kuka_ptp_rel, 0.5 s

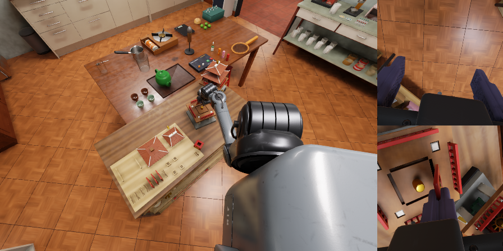R joints -6 5 71 94 -26 -70 -77, 201 -712 986, 17 -39 -90, 52 -74 42, 4. L joints -1 -4 43 111 -7 -107 -36, 320 480 1028, 0 0 -100, 0 -100 0, 94. Torso joints 656. Base. Head -80 60. Camera 172 -65 1772, 9 -49 -87, -98 -18 0

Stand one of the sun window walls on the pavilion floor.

R: PTP_REL {A1 -0.65, A2 0.17, A3 -0.73, A4 -1.16, A5 0.77, A6 1.36, A7 0.07}
R: GRIP(0.0)
